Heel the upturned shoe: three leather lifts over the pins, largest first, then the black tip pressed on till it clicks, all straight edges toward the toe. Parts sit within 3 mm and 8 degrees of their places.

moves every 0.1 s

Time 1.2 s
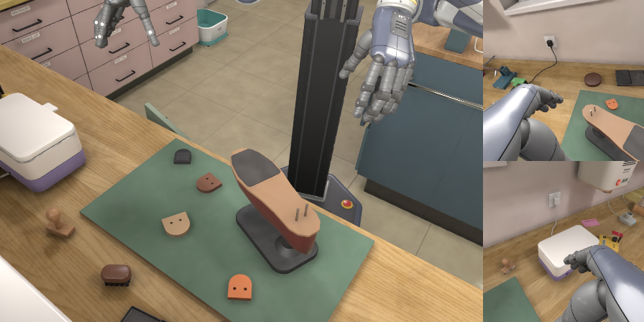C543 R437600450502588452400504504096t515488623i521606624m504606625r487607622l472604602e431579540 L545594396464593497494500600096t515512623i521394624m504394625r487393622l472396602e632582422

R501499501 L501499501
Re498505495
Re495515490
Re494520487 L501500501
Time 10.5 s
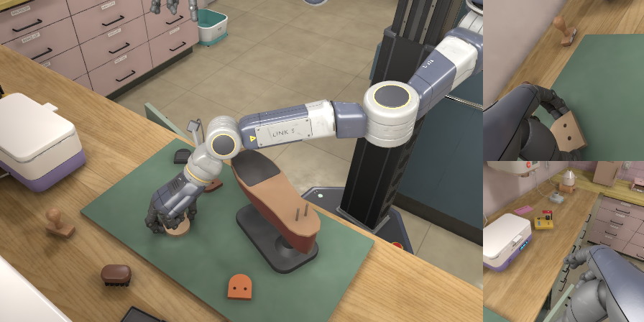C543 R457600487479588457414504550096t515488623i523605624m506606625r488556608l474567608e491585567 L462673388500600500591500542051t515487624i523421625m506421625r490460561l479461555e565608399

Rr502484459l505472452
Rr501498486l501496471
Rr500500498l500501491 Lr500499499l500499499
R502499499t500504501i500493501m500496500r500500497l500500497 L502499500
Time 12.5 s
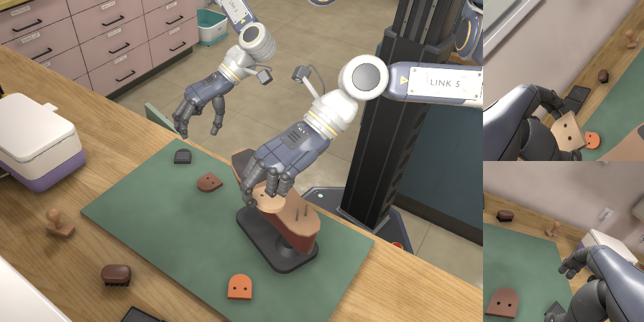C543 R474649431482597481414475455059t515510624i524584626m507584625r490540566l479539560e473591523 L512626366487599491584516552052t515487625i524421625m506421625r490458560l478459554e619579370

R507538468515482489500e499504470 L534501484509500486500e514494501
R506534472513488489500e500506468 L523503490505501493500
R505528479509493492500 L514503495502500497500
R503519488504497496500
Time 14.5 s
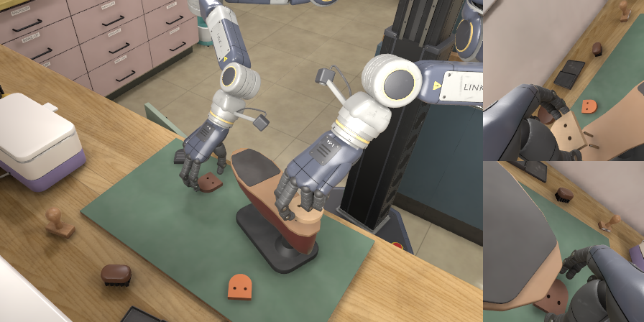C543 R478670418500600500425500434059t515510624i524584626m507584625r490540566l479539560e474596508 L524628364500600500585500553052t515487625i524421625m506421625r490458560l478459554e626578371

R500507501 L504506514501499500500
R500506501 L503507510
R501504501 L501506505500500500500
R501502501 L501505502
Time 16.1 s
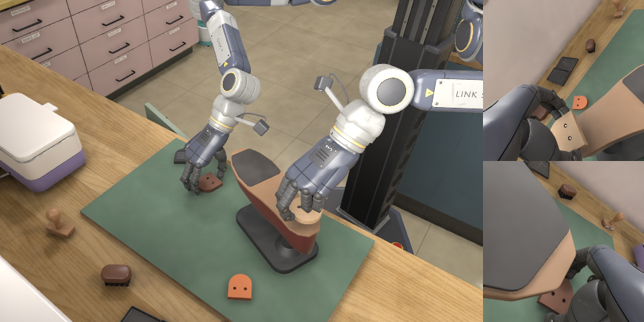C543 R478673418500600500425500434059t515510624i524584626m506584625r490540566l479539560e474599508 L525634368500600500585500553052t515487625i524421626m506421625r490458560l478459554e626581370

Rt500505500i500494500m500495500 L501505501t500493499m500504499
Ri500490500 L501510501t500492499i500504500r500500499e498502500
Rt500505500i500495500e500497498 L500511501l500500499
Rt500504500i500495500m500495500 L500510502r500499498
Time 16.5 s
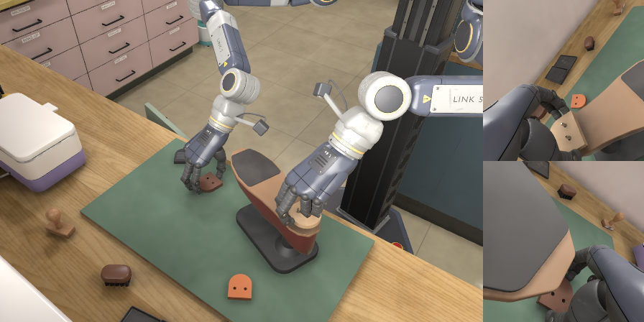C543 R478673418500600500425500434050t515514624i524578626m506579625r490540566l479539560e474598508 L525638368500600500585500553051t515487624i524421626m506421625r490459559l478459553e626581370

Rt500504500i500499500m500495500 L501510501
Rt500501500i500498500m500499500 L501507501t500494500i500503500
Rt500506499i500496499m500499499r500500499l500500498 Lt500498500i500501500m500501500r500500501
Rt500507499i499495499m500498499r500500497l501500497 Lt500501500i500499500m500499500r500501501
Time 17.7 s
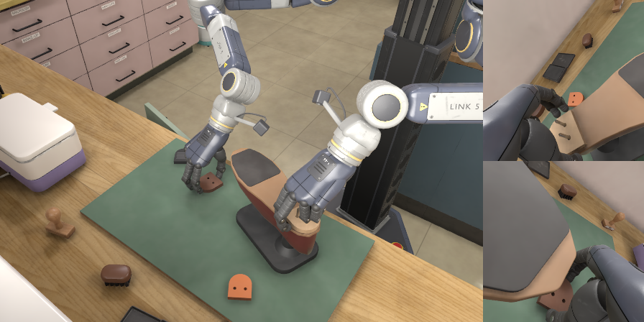C543 R478673418500600500425500434047t515515624i524577626m506577625r490540559l479540554e475605510 L525641368500600500585500553062t515492624i524415626m507415625r490459560l478460554e626583370

Rm500498499r499502499e510543508 Lr500500502l500501502
Rt500505499e513542505 Lr500500502l500500502
Rr500501500l500500501e515539503 Lt500499500i499500500
Re517537501 Lr500500502l501500502
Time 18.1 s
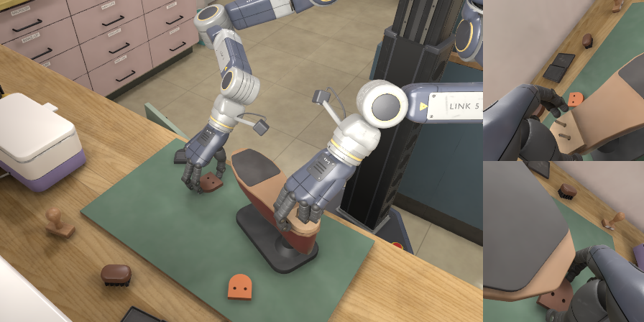C543 R478673418500600500425500434048t515515624i524577626m506577625r490542558l478541553e480623513 L525641368500600500585500553062t515492624i524415626m507415625r490459562l478461557e626583370

Re519536499 Lr500500502
R501500500e521535496 Lr500500502l500500502
Re523533495 Lr500500502l500500502
Re524530493
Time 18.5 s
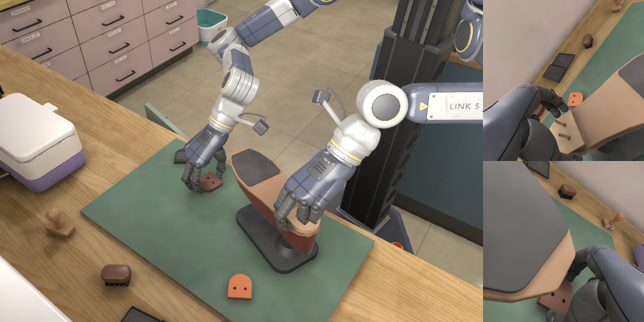C543 R478673418500600500425500434048t515514624i524577626m506577625r490542559l478540554e489639513 L525641368500600500585500553061t515491624i523415626m507415625r490459565l478461559e626583370

Re525527492 Lr500501501
Re526524491 Lr500501501
Ri500497500r500499501e526521490
Re525519489
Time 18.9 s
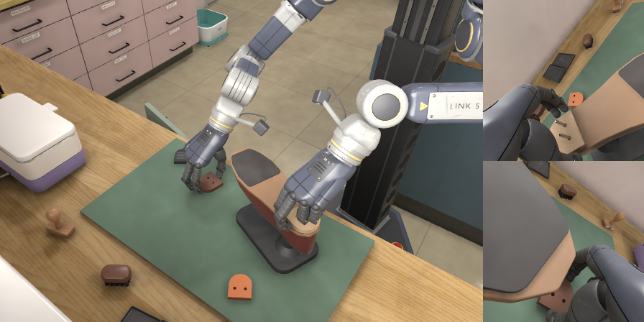C543 R478673418500600500425500434048t515514624i524577626m506577625r490542559l478540554e501650509 L525641368500600500585500553061t515491624i523415626m507415625r490460566l478461560e626583370

Re524516488 Lt500502500i500498500m500497500
R500497501t501506500e515509491 L501496499t500507500i500494500m500493500
R501492501e503501494 L502491497
R501481501498499501500 L505485490498500502500
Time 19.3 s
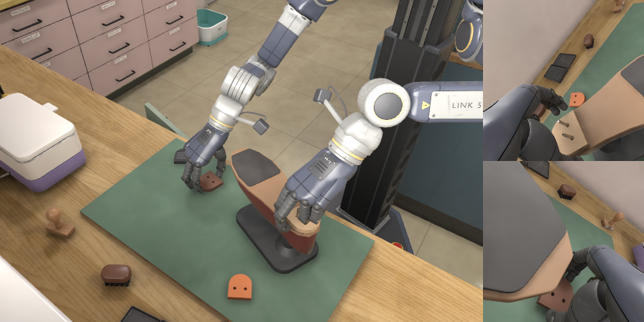C543 R478672418500600500425500434048t515515624i524577626m506577625r490541560l478540554e508655506 L526640367500600500585500553069t515495625i523411626m507411625r490460566l478461560e627582370

R502469502496498503500 L510479481495500505500
R504457504491494508500 L515476472491500510500
R507449506485489512500 L520475463486500514500e538504506
R511445508486482513500 L522477458486500511500e537501508
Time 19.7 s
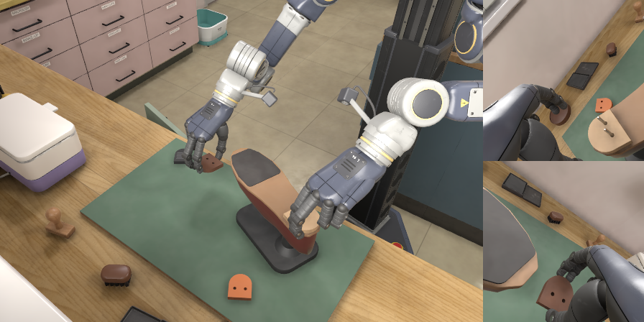C543 R479654419490598485432482429047t515515624i524577626m506577625r490541560l478540554e507654509 L531630354486598486583519552075t515498624i523409626m507409625r490460566l478461560e640582372

R514444509491477513500 L521479456489500506500e524500507
R517445508497475510500 L518484459492499503500e518499506
R523446506502474507500 L515489465494499502500
R532455497503473505500 L511494475
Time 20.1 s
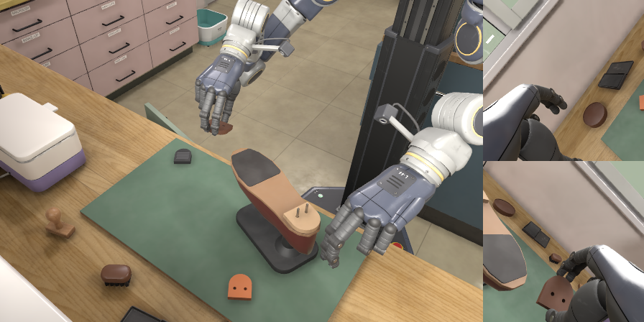C543 R487629422482595473467469411047t516515624i524577626m506577625r490541560l478540554e498647509 L539622335480594473582531549075t515498624i523409626m507409625r490460566l478461560e649582375

R541466484503472504500 L508496485
R539483468503473504500e485475474 L505498493499500500500
R531499454502473504500 L502499498
R522508446502473504500
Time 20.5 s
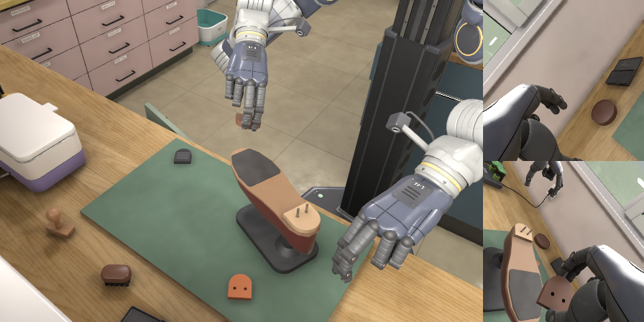C543 R503621408487595471509472404047t516515624i524577626m506577625r490541560l478540554e491636498 L542621331480594472581532549075t515498624i523409626m507409625r490460566l478461560e650583375

R516512443502473505500
R512512448507477502500
R508509455512483499500
R506506460515486498500
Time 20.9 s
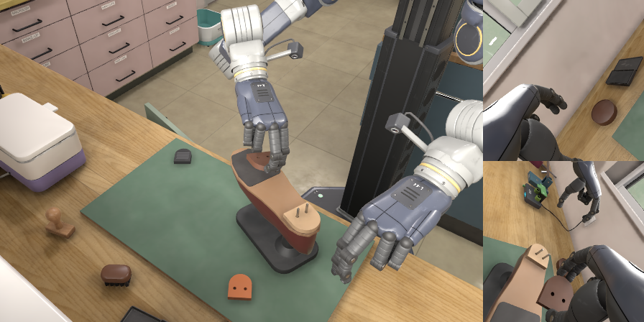C543 R509625385494598479542484411047t516515624i524577626m506577625r490541560l478540554e492624480 L541622331480594472581532549075t515498624i523409626m507409625r490460566l478461560e650583375

R506506464514490497500
R507505467512494496500
R507504472510496497500
R507501481505498499500
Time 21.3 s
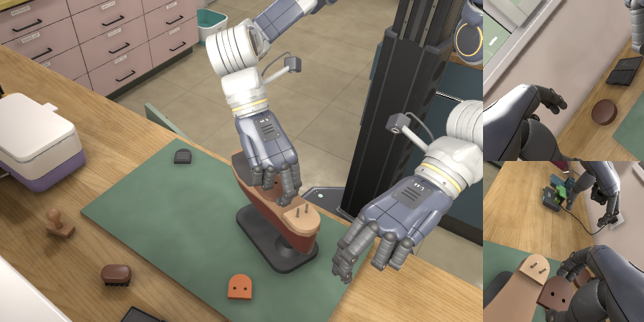C543 R513628370500600499553499415047t516515624i524577626m506577625r490541560l478540554e501607462 L542622330480594472581532549075t515498624i523409626m507409625r490460566l478461560e650583375

R505500490502500500500
hold
R500500501
hold
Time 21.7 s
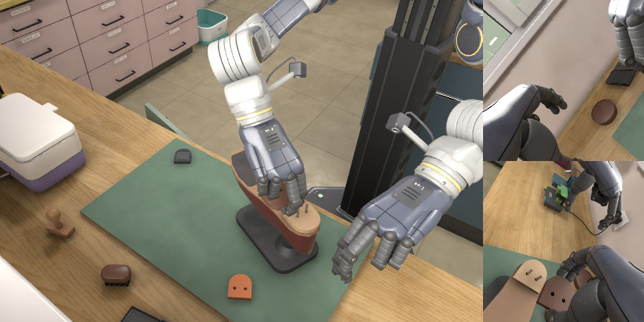C543 R514628368500600501553500415047t516515624i524577626m506577625r490541560l478540554e504604459 L542622331480594472581532549075t515498624i523409626m507409625r490460566l478461560e650583375

hold
hold
hold
R499499502
hold
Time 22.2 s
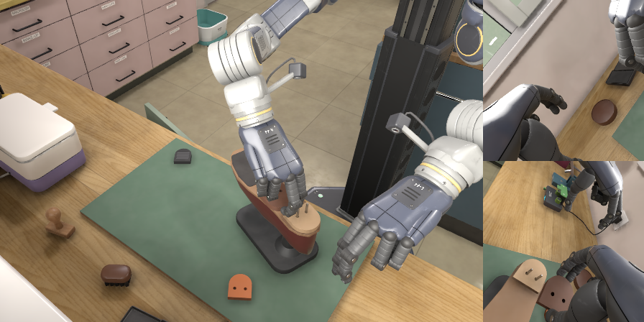C543 R514628367500600500553500415047t516515624i524577626m506577625r490541560l478540554e504604459 L542622331480594472581532549075t515498624i523409626m507409625r490460566l478461560e650583375

hold
hold
R506499502
R512500501
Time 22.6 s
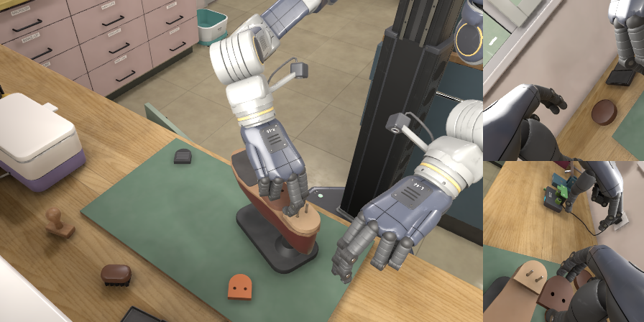C543 R516628367500600500553500415047t516515624i524577626m506577625r490541560l478540554e504605459 L542622331480594472581532549075t515498624i523409626m507409625r490460566l478461560e650583375

R517501500
R521502500
R520503500
R517504500499501500500
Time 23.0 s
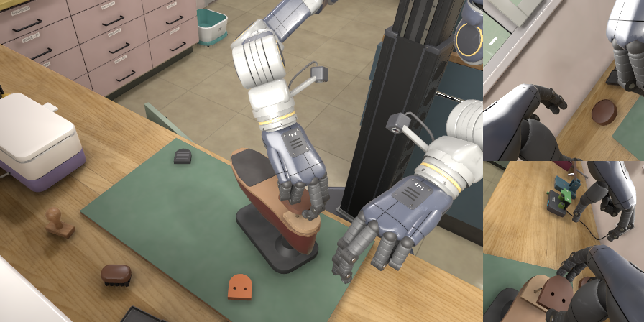C543 R524629367500600500553500415047t516515624i524577626m506577625r490541560l478540554e506607458 L542622331480594472581532549075t515498624i523409626m507409625r490460566l478461560e650583375

R512504500
R507505501e500501500
R503505502
R501504502
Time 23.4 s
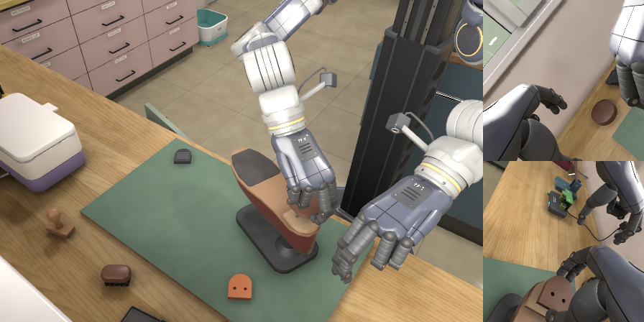C543 R527632366500600500552500415047t516515624i524577626m506577625r490541560l478540554e506609459 L542622331480594472581532549075t515498624i523409626m507409625r490460566l478461560e650583375

R500505502
R500504502
R500504502
R500504501
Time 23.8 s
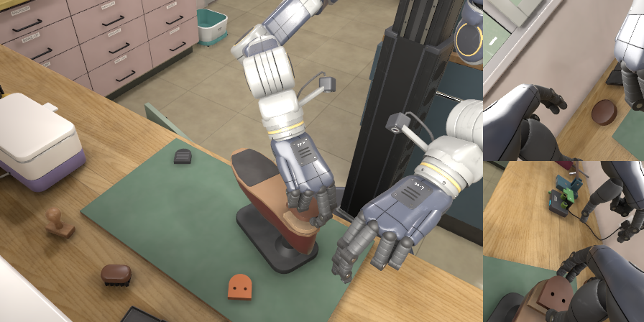C543 R527634366500600500552500415047t515515624i524577626m506577625r490541560l478540554e506610459 L542622331480594472581532549075t515498624i523409626m507409625r490460566l478461560e650583375

hold
hold
hold
R501502502
R501505502
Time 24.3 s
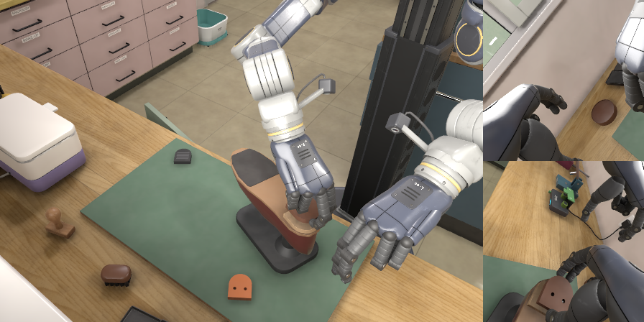C543 R527635366500600500552500415048t515514624i524577626m506577625r490541560l478540554e506611459 L542622331480594472581532549075t515498624i523409626m507409625r490460566l478461560e650583375

R500507501
R500508501
R501507502
R501504502500500500500t500504499i499498499m500499500
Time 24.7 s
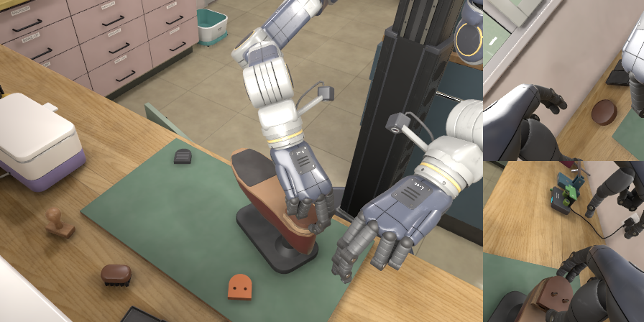C543 R527638366500600500552500415048t515514624i524577626m506577625r490541560l478540554e507613460 L542622331480594472581532549075t515498624i523409626m507409625r490460566l478461560e650583375

Rt500501500i500499500m500499500
Rt500499500i500501500m500501500
Rt500498500i500502500m500502500
Rt500497500i500504500m500504500
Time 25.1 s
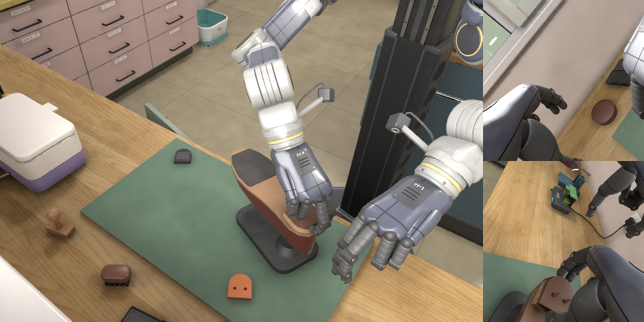C543 R527639366500600500552500415051t515512624i524578626m506578625r490541560l478540554e507613460 L542622331480594472581532549075t515498624i523409626m507409625r490460566l478461560e650583375

Rt500496500i500505500m500504500
Rt500498500i500506500r500500501l500500501
R499498502i500503500m500502500r500499503l500499502
R498493504r500499505l500499504
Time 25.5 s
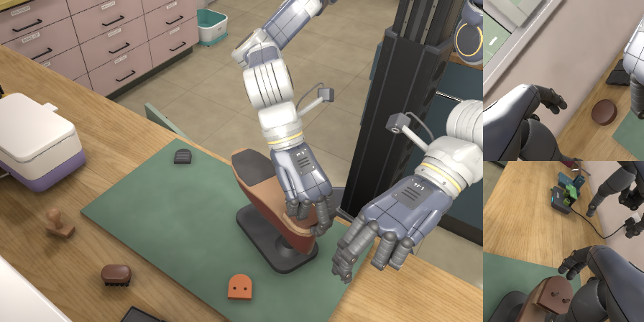C543 R527638366500600500552500415058t515510624i524583626m506582625r490541562l478540555e507613460 L542622331480594472581532549075t515498624i523409626m507409625r490460566l478461560e650583375

R495488507499501500500t500502500r500499505l501499505
R488484516496504501500t500507500i499498500m500498500r500500502l501500502
R480483526491508501500t500502500m500499500r500500502l501500502
R476486531486514502500t500504500m500498500r499500500l501500500
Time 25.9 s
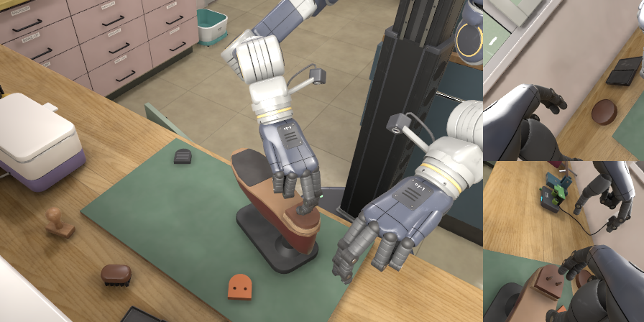C543 R520632374498599490544492411053t515514624i523582626m506581625r490540565l479539559e500617467 L542622330480594472581532549075t515498624i523409626m507409625r490460566l478461560e650583375

R477490532484520501500t500498500i500499500m500501500r500500501l500500501
R481493530484524500500e487533541
R483494526486527498500m500501500 L500499501t500497500i500501500m500504500
R484495524490528495500 L496497503t500495500i500508500m500505500
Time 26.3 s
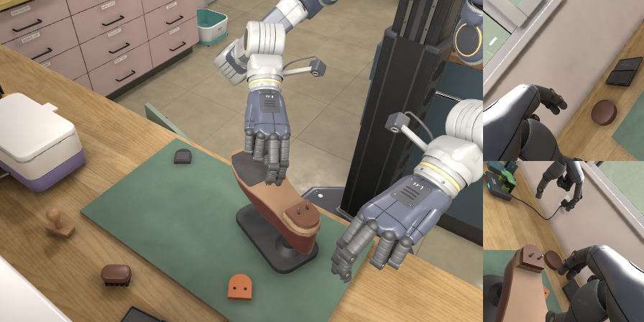C543 R510629385492595469507470405054t515513624i523581626m506582625r490540566l479539560e494632485 L541621331480594472581532549072t515497624i523409626m507410625r490460566l478461560e650583375

R483496523493529493500 L489495506500499501500m500505500
R482498522496530493500 L478497512501496502500t500495500i500503500m500505500
R481499522498530492500 L467500517503492504500t500496500i500502500m500504500e469497491
R481500522498530492500 L458509521505485507500t500496500e457505489
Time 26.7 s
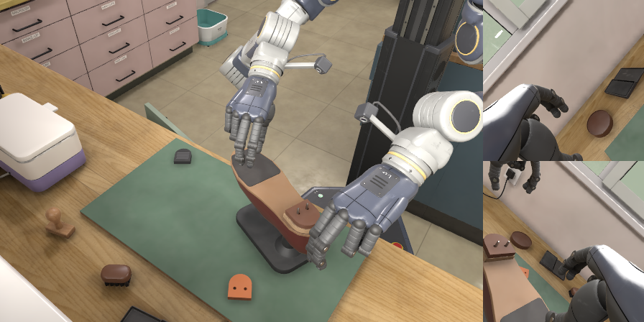C543 R502628395488594468461466415054t515512624i523581626m506582625r490540566l479539560e497639490 L530621336478594474575533557061t515491624i523416626m506416625r490460566l478461560e642582372

R482501523498530492500 L453519524507478510500t500497500i500502500r500500499l501500499
R483501522498529492500 L453529524509475511500r500500501l501500500
R483501522498529492500 L457537522509474510500t500497500m500502500r500500499
R482503522498530492500 L463544519510473507500t500499500m500501500r500500501e438528506
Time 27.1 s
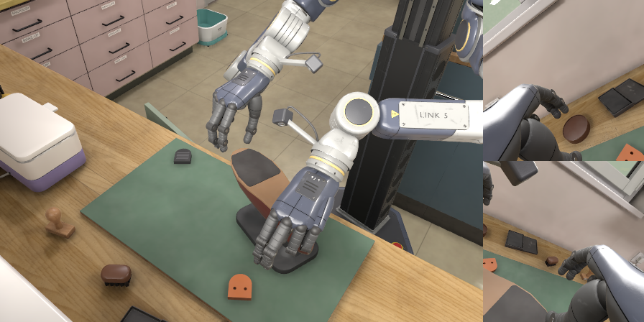C543 R494629404486594469424470443054t515512624i523581626m506582625r490540566l479539560e500642489 L509636346474594477543532585056t515489624i523417626m506418625r490460566l479461559e617594369

R483504522497530492500 L469547516512474503500e439525513
R483505522497530493500 L475546511514476495500t500501500m500499500e441520519
R483505521498530493500 L481544507516479489500e442515524
R485506519498527493500 L487537505514484488500e452510525
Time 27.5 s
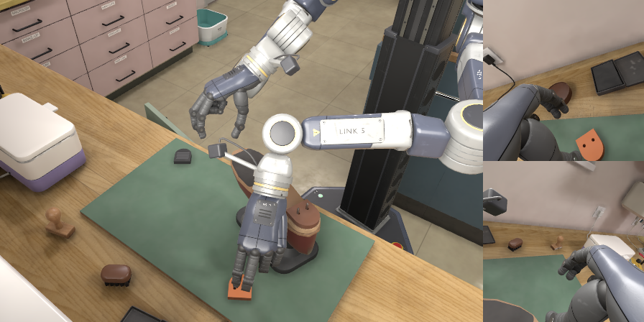C543 R485631414483594471404478485054t515512624i523581626m506582625r490540566l479539560e503643486 L499657350489599492512509599057t515489624i523417626m506417625r490460566l479461560e590602377

R486505517497525494500 L492532503510490489500
R487504516497524495500e528512485 L496526502506494492500
R488505515497522495500e547520478 L499518502503497496500
R490509515498522495500e545515480 L501510500501499498500
